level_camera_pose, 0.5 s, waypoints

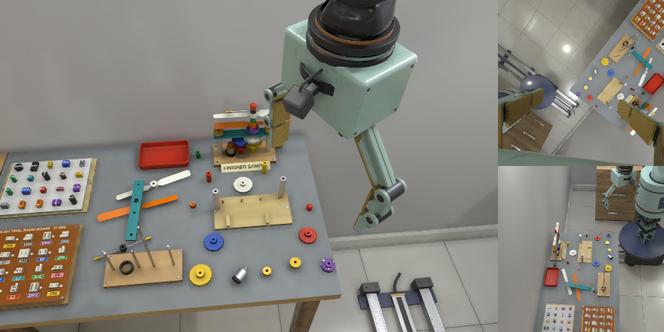R 105 477 361, 0 100 0, -58 0 81, 176. Base. Camera 879, 0 78 63, 100 -1 0
R526619340500600500442500581176 B500500500

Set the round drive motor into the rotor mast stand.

R523627341500600500442500581136
